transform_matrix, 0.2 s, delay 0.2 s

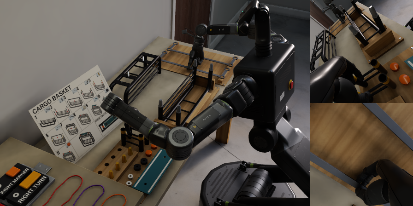R 555 -262 29, -9 85 -52, 6 -51 -86, 0, tips 15 43 123, 24 57 125, 7 57 126, -10 40 61, -21 40 55. L 443 437 114, 0 0 -100, -11 99 0, 16, tips 15 -25 125, 15 -68 126, 6 -44 74, -10 -40 66, -21 -39 60. Base. Camera -332 1403 1180, 45 -66 -60, -83 -56 0
right matrix: 0.994 0.056 -0.095 0.555 0.110 -0.514 0.851 -0.262 -0.001 -0.856 -0.517 0.029; gripper: 0.000; thumb: 0.015 0.043 0.123; index: 0.024 0.057 0.125; middle: 0.007 0.057 0.126; ring: -0.010 0.040 0.061; little: -0.021 0.040 0.055
left matrix: -0.994 -0.110 -0.001 0.443 -0.110 0.994 -0.002 0.437 0.001 -0.002 -1.000 0.114; gripper: 0.016; thumb: 0.015 -0.025 0.125; index: 0.015 -0.068 0.126; middle: 0.006 -0.044 0.074; ring: -0.010 -0.040 0.066; little: -0.021 -0.039 0.060
base: 0.000 0.000 0.000

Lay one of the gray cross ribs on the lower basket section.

right matrix: 0.998 0.032 -0.057 0.555 0.065 -0.516 0.854 -0.261 -0.002 -0.856 -0.517 0.092; thumb: 0.017 0.060 0.116; index: 0.022 0.047 0.122; middle: 0.006 0.047 0.121; ring: -0.010 0.041 0.057; little: -0.021 0.040 0.052
left matrix: -0.994 -0.110 0.000 0.443 -0.110 0.994 -0.002 0.437 0.001 -0.002 -1.000 0.114; thumb: 0.015 -0.026 0.125; middle: 0.006 -0.044 0.075
